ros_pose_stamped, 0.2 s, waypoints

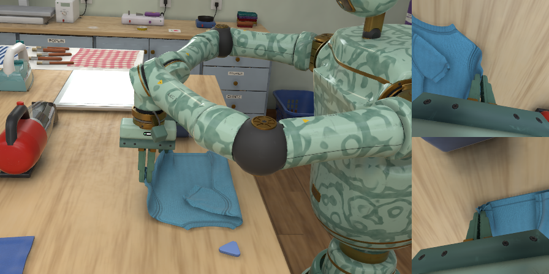R 526 -151 911, 7 1 -100, -100 0 -7, 3. L 571 83 953, 4 0 -100, 100 0 4, 4. Base. Camera 564 976 1433, -12 -91 -40, -99 10 6
right_pose: {position: {x: 0.5265, y: -0.1510, z: 0.9107}, orientation: {x: -0.707, y: 0.707, z: -0.020, w: 0.026}}
right_gripper: {position: 0.0028}
left_pose: {position: {x: 0.5706, y: 0.0826, z: 0.9533}, orientation: {x: 0.707, y: 0.707, z: 0.016, w: 0.014}}
left_gripper: {position: 0.0041}
base: {forward: 0.0000, left: 0.0000, turn_left: 0.000}

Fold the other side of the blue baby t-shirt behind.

right_pose: {position: {x: 0.5213, y: -0.1506, z: 0.9162}, orientation: {x: -0.706, y: 0.706, z: -0.040, w: 0.046}}
right_gripper: {position: 0.0000}
left_pose: {position: {x: 0.5510, y: 0.0828, z: 0.9690}, orientation: {x: 0.707, y: 0.706, z: 0.032, w: 0.029}}
left_gripper: {position: 0.0061}
base: {forward: 0.0002, left: 0.0002, turn_left: 0.000}
